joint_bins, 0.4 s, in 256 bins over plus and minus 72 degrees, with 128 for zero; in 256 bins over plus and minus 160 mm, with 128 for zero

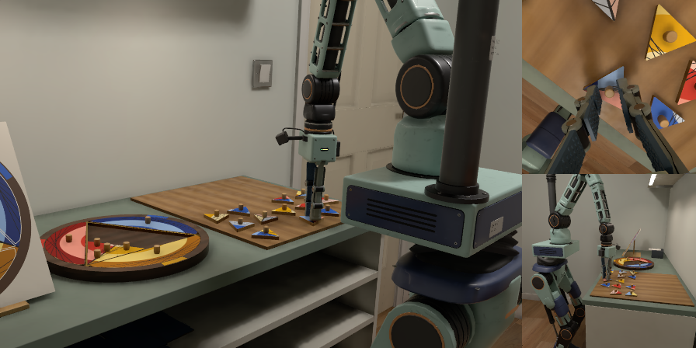R joints 15 31 -4 132 7 17 -82, 361 -109 40, 0 0 -100, 84 -54 0, 24. Torso joints 398. Base. Camera -410 918 410, 66 -72 -22, -73 -68 4

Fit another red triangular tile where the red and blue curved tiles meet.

128 128 128 128 128 128 128 12 128 128 128 128
